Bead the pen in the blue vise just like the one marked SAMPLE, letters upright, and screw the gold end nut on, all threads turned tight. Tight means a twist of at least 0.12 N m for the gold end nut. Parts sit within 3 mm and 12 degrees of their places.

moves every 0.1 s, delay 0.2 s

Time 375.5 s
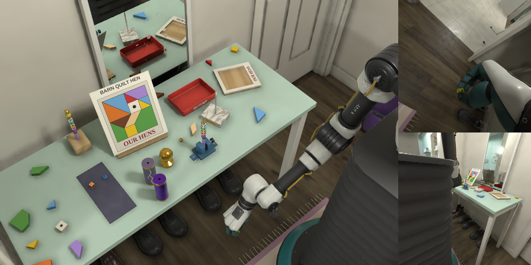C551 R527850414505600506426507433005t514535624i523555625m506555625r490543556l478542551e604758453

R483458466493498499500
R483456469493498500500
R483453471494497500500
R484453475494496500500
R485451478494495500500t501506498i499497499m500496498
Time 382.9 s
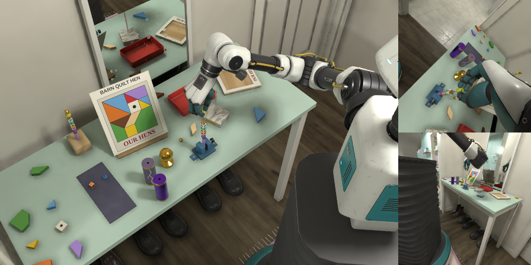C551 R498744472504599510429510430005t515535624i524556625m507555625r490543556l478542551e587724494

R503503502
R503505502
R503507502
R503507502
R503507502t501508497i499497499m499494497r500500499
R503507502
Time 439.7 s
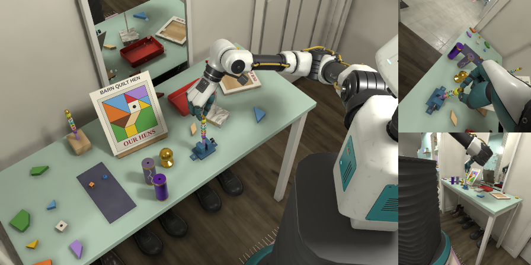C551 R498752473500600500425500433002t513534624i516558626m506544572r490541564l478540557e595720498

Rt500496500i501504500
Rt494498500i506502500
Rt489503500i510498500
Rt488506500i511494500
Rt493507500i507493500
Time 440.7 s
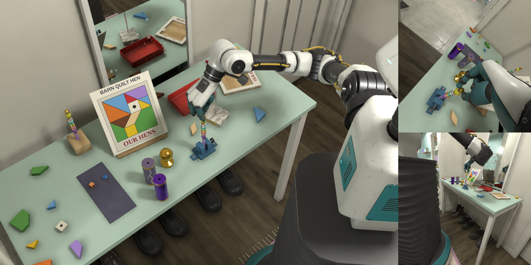C551 R498752473500600500425500433000t506539624i525553626m506544572r490541564l478540557e595720498

Rt508504499i497496498
Rt508504499i496495498
Rt509505498i496495497
Rt509506498i496494497
Rt509507497i496493497
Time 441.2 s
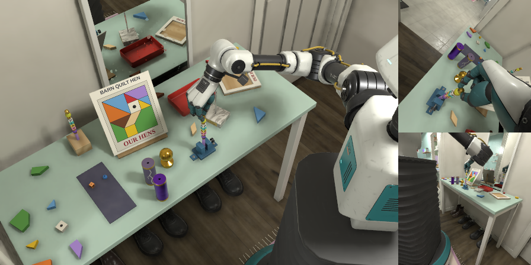C551 R498752473500600500425500433000t509536624i520557626m506544572r490541564l478540557e595720498

hold
Ri499492498
Rt503498500i499502500
Rt503495500i500505500
Rt502495500
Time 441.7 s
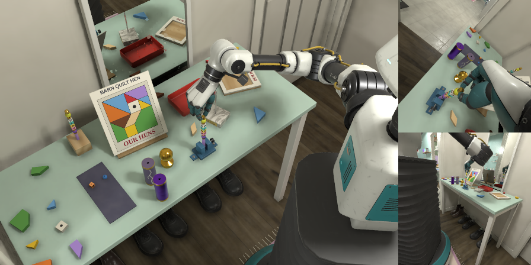C551 R498752473500600500425500433003t514533624i516559626m506544572r490541564l478540557e595720498

Rt496497500i503503500
Rt490501500i508499500
Rt488505500i511496500
Rt491507500i509494500
Rt497507500i503493499
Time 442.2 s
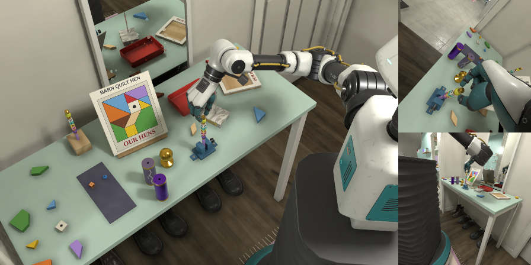C551 R498752473500600500425500433006t507531624i523561626m506544572r490541564l478540557e595720498

Rt504508499i498492498
Rt507509499i495491498
Rt508505500i496494499
hold
Rt507504499i497495498
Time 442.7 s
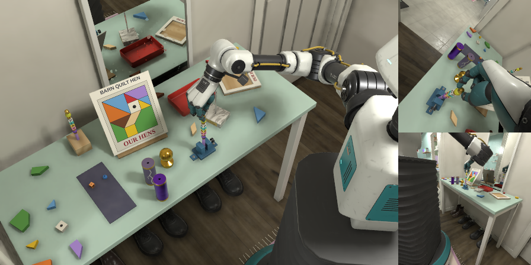C551 R498751473500600500425500433000t506538624i524554626m506544572r490541564l478540557e595720498

Rt507505498i496495497
Rt509505498i496495497
Ri496495497
Rt509506498i496494498
Rt509507498
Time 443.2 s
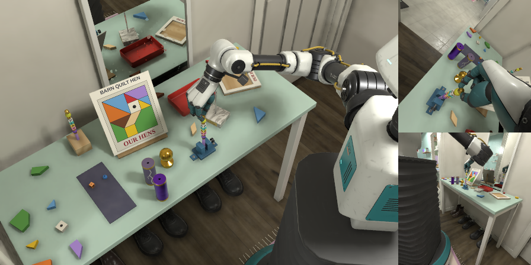C551 R498752473500600500425500433000t510536624i520557626m506544572r490541564l478540557e595720498

hold
Rt505499500i499501500
Rt504496500i499504500
Rt503495500i499505500
Rt498496499i501503499
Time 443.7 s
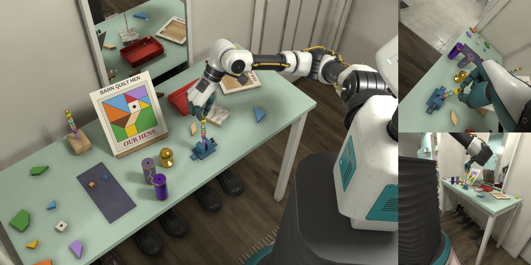C551 R498752473500600500425500433004t515533624i516559626m506544572r490541564l478540557e595720498

Rt492499500i506501500
Rt488503500i510497500
Rt489506500i511495500
Rt495507500i506493500
Rt502508500i500492499
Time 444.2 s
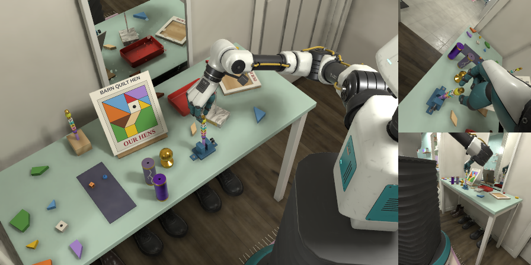C551 R498752473500600500425500433005t505532624i525560626m506544572r490541564l478540557e595720498

Rt506509499i495491498
Rt507508498i495491497
Rt507504499i496495498
hold
Rt508504499i497496498
Rt508504499i496495498
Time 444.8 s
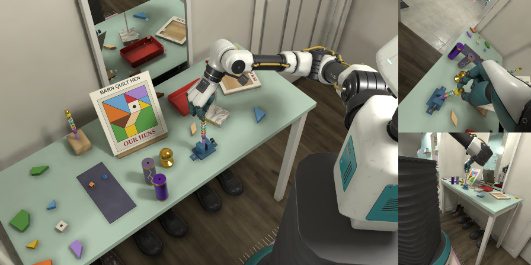C551 R498752473500600500425500433000t506538624i523554626m506544572r490541564l478540557e595720498

Rt509505498
Rt510505498i496494497
Ri496494497
Rt509507498
Rt508507498
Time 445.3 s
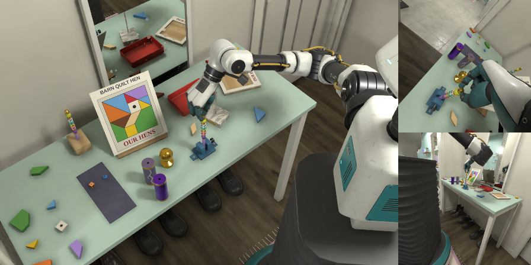C551 R498751473500600500425500433000t510536623i518557626m506544572r490541564l478540557e595720498

Rt505496500i499503500
Rt505493500i499505500
Rt503494500i500505500
Rt496497500i504502500
Rt490502500i509499500
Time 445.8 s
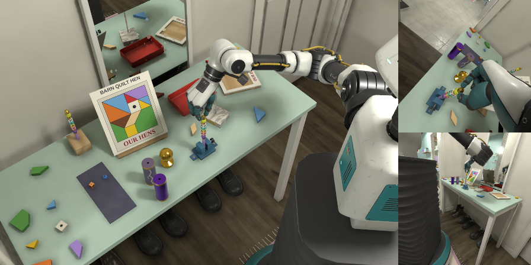C551 R499752473500600500425500433008t515530623i516562625m506544572r490541564l478540557e595720498

Rt488505500i511495500
Rt492507500i508494500
Rt498507500i502493499
Rt505509500i497492499
Rt507509499i495491498
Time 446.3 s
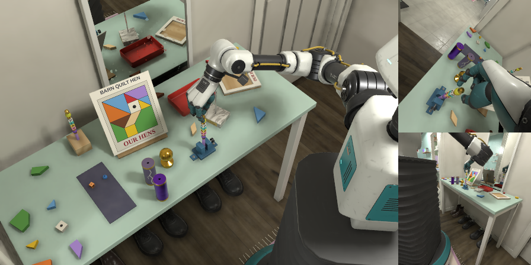C551 R498752473500600500425500433000t504537624i527555625m506544572r490541564l478540557e595720498

Rt507505500i496494499
Rt507504499i497495498
Rt508504499i497495498
Ri496495498
Rt509504498
Rt510505498i496495497
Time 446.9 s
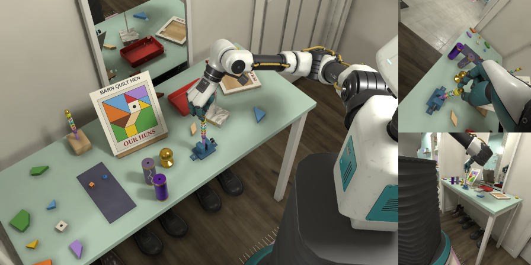C551 R498751473500600500425500433000t506538624i522555626m506544572r490541564l478540557e595720498

Ri496494497
Rt510506498
Rt509506498
Rt507504499i501494498
Rt506499500i500499499
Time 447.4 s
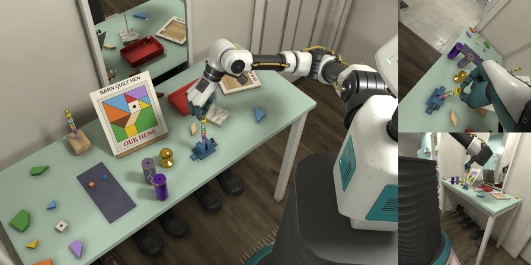C551 R498752473500600500425500433000t511536623i516557626m506544572r490541564l478540557e594720498

Rt505494501i499505500
Rt505494500i499505500
Rt502496500
Rt500498500
hold
hold
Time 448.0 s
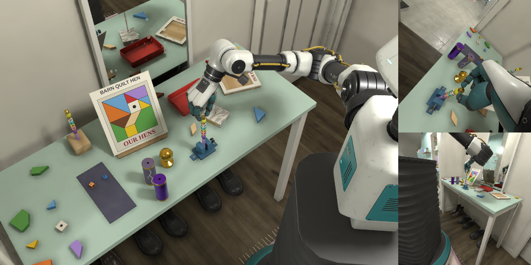C551 R499752473500600500425500433009t516529624i515562626m506544572r490541564l478540557e595720498

hold
Ri500501500m500500502r500499501l500499501
Rl501499502
Rt500504501i501494500r500499502
Ri500494500
Ri500494500
Rt499505500i500498500
Rt500503499i501496499
Rt501518493i503481492m500499498r500500498l500500499
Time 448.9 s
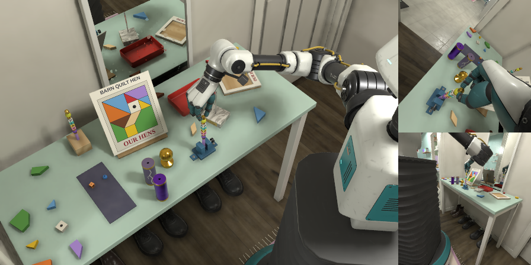C551 R498752473500600500425500433002t515534624i516558626m507544574r490540566l479539559e595720498

Rt504532485i507467483m500500497r500500497l500500497
Rt505540478i509461475
Rt505539479m500500497r500500497
Ri509462476m500500497r500500497l501501498
Rm500500497l501501498
Rm500500497r500500497l500501498
hold
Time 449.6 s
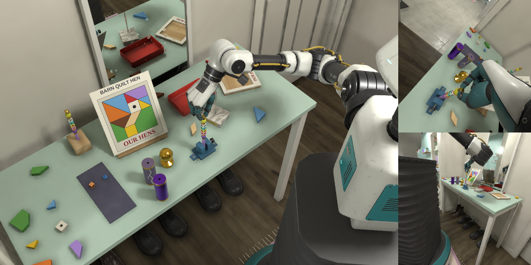C551 R498752473500600500425500433000t515535624i516556625m507544568r490540560l479541554e595720498

Rm500500497r500501497l500500498
hold
Rm500500497l500501498
Rm500500497r499501498l500501498
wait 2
Rm500501499r500502499
hold
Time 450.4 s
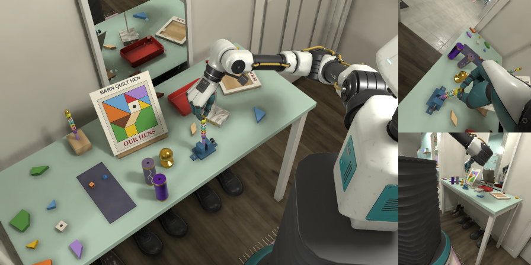C551 R498752473500600500425500433001t515535624i516556625m507545563r490543556l478542551e595720498

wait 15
R503501502500501500500
R504501502500503500500
R504501502500504500500
R503501502500504500500
R503501502500504500500
R504501502500504500500
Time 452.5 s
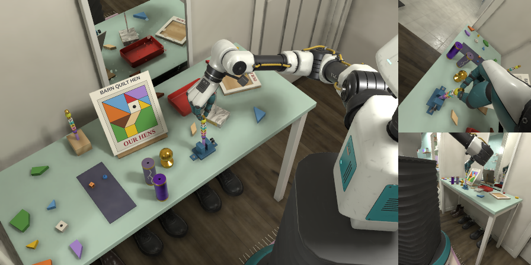C551 R498752473500600500422500438001t515535624i516556625m507545563r490543556l478542551e596720498

R504501503500504500500
R504501503500504500500
R504501503500504500500
R504501503500504500500
R504501503500504500500
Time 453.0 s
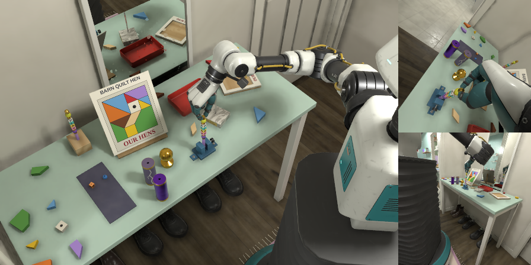C551 R499752473500600500418500443000t513535624i516556625m507545563r490543556l478542551e597719499

R504501503500504500500
R504501503500504500500
R504501503500504500500t509538479
R504501503500504500500
R504501504500505500500
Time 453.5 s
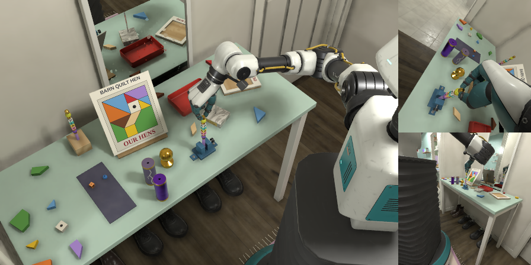C551 R499752472500600500414500449000t513535624i516556625m507545563r490543556l478542551e598719499

R504501504500504500500
R504501503500504500500
R504501503
R505501503500502500500
Rt508531485i507468483
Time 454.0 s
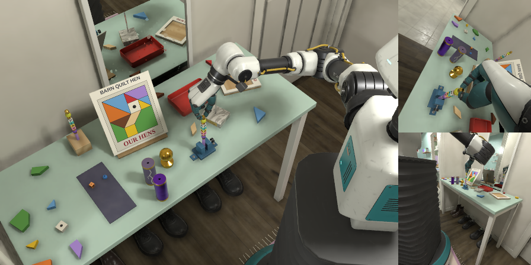C551 R498752473500600500411500455000t513536624i516556625m507545563r490543556l478542551e599719499

R505501503501502500500
Rt509535482i508465479
R504501503500501500500t510538479i509462476
R504501503500501500500
R505501503500502500500
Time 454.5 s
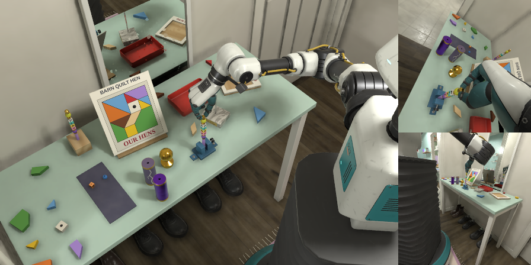C551 R498751473500600500410500457000t514536624i516556625m507545563r490543556l478542551e599719499

R504501503500500500500
hold
hold
hold
hold
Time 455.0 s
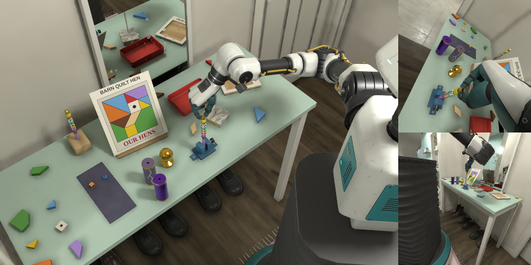C551 R498751473500600500410500457001t514535624i516557625m507545563r490543556l478542551e599719498

Rt506527488i505474487
Rt501507498i501493498
Rt500499500i500502500
Rt500497500i499503500
Rt500494500i499506500m500500501r500499501l500500501
Rt501488500i499512499m500499505r500498504
Rt501491500i499512499m500499504l501498505
Rt501495500i500507500m499500505r500499507l500499503
Ri500501500m499500506r500499505l501497504
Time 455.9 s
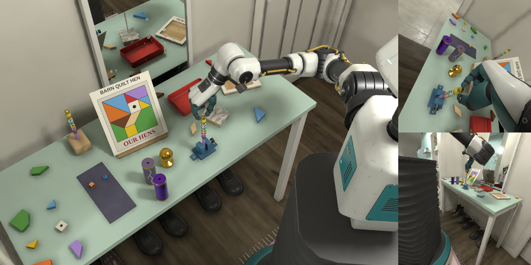C551 R498752473500600500410501457014t514526624i515566625m507545565r490541558l478541552e599719498

Rr500500504l501498503
Rm500499504r500500502
Ri500499500m500499503r500500502l500500502
Rm500500502
hold
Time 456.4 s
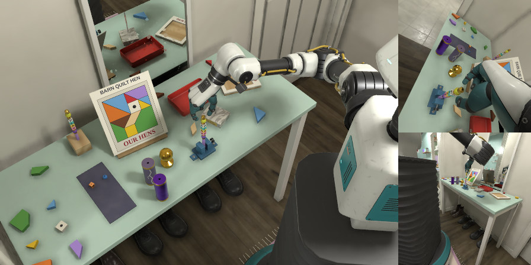C551 R498752473500600500410501457018t515523624i515570625m506544574r490540566l479539559e599719498

Rr500500501l500501501
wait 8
R504500502500497500500
R504500502500495500500
R504501502499494501500
R503501502499494501500
R504501502500494500500
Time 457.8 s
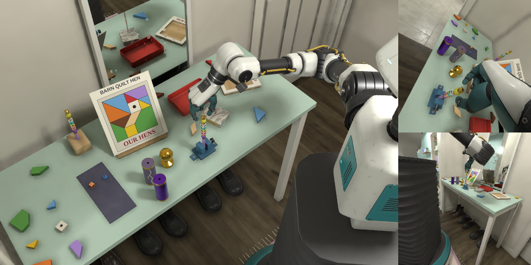C551 R498751473500600501412501453018t515523624i515570625m506544574r490540566l479539559e599719499

R503500502500494500500
R503501502500494500500
R503501502500494500500
R504501502500493500500
R503500502499493500500
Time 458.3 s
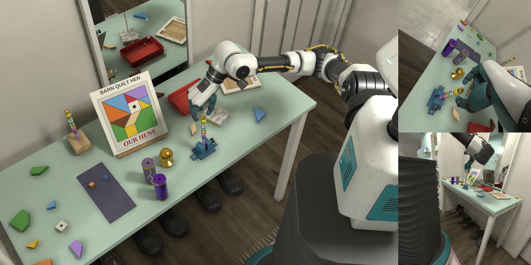C551 R498752473500600500418500443018t515523624i515570625m506544574r490540566l479539559e597719498

R503501503500494500500
R503501502500495500500
R503501502500496501500
hold
R504501502
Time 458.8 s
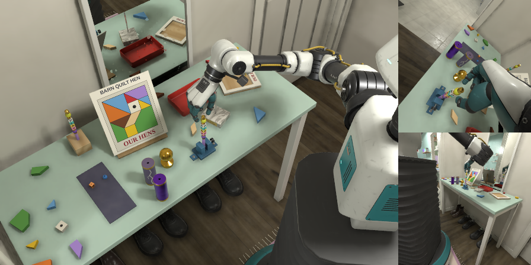C551 R498751473500600500424500435018t515523624i515570625m506544574r490540566l479539559e595720498

hold
hold
Rt500497501i499505501
Rt500486502i499517502
Rt500474501i500526501
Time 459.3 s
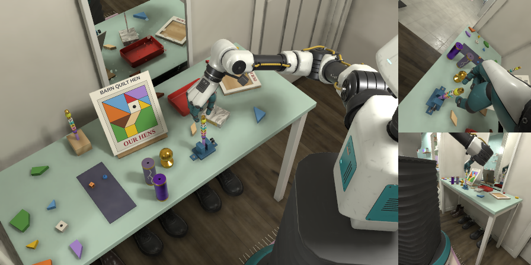C551 R498751473500600500424500435021t515522625i515573626m506544574r490540566l479539559e595720498

Rt501470498i501526498
Rt500477497i501519496
hold
Rt500495499
hold
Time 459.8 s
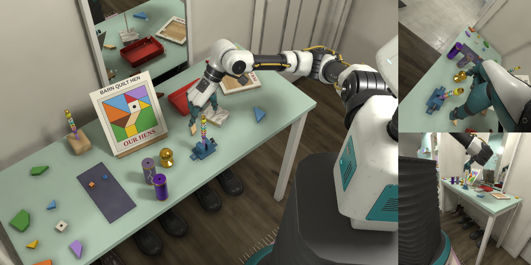C551 R498751473500600500424500435068t515489623i515600625m506544574r490540566l479539559e595720498

R503503502t500510501i500496500
R503511503t500511501i500489500
R504518504t500513501i500491500
R504514503499500500500t500510497
Rt500511490i500493489
Rt501513483i500490484
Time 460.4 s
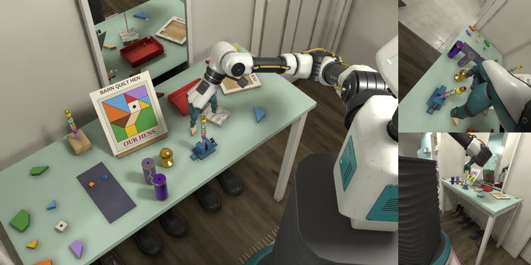C551 R499756473500600500424500435051t515500624i515590626m506544574r490540566l479539559e596722496

R503501502t501510485i501490483
Rt501511490i501491490
Rt500511497i501490497
Rt501511499i501489499
Rt500501500i500499500r500500499
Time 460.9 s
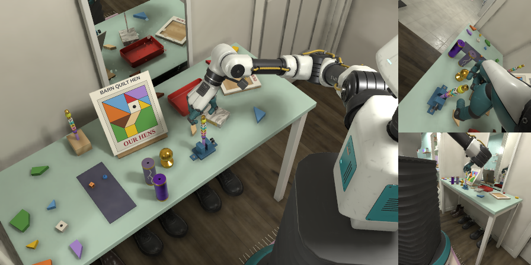C551 R499756473500600500424500435023t517520606i516574608m506544574r490540566l479539559e596722496

Rt500499500i500496500r499500500
Rt500500501i500499500r499500500
Rt500498499i501495499m500500499r500500499l500500499
Rt500502500i500497500m500500501r501500500l501500500
Rt500501499i500499500m500500501
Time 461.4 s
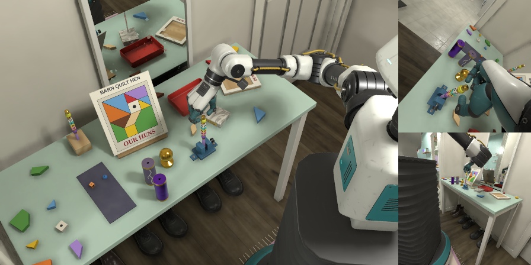C551 R499756473500600500424500435017t517524607i517568608m506544574r489540566l478539559e596722496

Rt500504499i500498499m500500499r500500499l500500499
Rt501504500i500499500m501500500r500500501l500500501
Rt500502499i500497499m500500499r499500500l500500501
R502501501t500501500i500499500m500500501r500500501l500500501
Rt500505498i501494498m500500499r500500498l500500498
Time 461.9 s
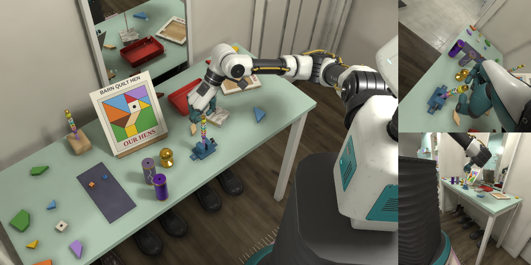C551 R499756473500600500424500435012t517527606i518565607m507544573r490540566l479539559e596722496

R502502501500500500500t500504501i500496501m500500501r500500501l501500500
Ri500496501r500500501l500500501
Rt500502501i500497501r500500501l500500501
Rt500503500i500495500
Ri501495500
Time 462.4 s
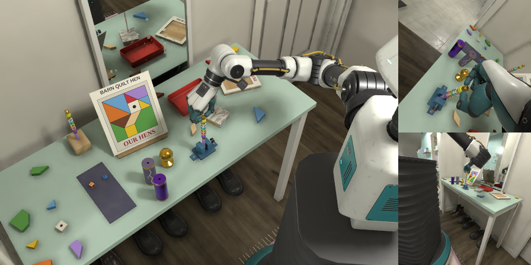C551 R498757473500600500424500435005t517532606i518560608m506543574r490540566l479539560e595724495

Rt501503498i501496498r500500499
Rt502512493i503488492m500500497r500500497l500500498
Rt503520488i504482486l501500497
Rt503520488i503481486m500500497r500500497
R503500502500500500500t503521488i501480486m500500497r500500497l501501497
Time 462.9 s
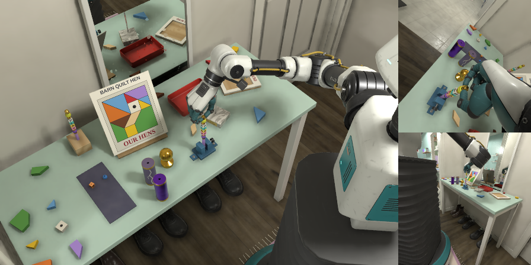C551 R498757473500600500424500435001t517535605i521557608m506543572r490540564l479539557e595724495

Rm500500497r500500497
Rm500500497r500500497l500500498
Ri504479485m500500497r500500497l500500498
hold
R502500502500501500500m500500497r500501497l500501498
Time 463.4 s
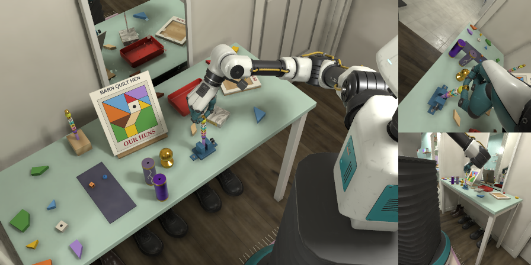C551 R499757473501600500424501435000t516535605i519557608m506544568r490540560l479540554e595724495

R502500502500508500500
R502500503500516501500m500500497l500501498
R503500503500520501500
R503500503500520501500m500501498r499501499l500501499
R503500503499521500500
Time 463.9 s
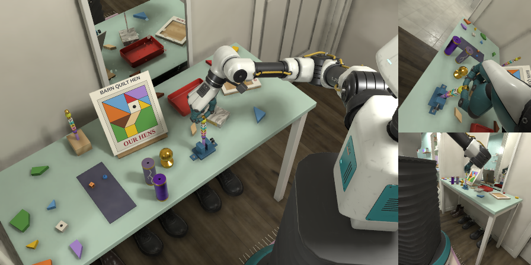C551 R498757473501600500412501453000t516535605i519557608m506544564r490541557l478541551e598724495

R503500503499519500500
R503500503500512501500m500501500r500502499
hold
R503500503500501500500
hold
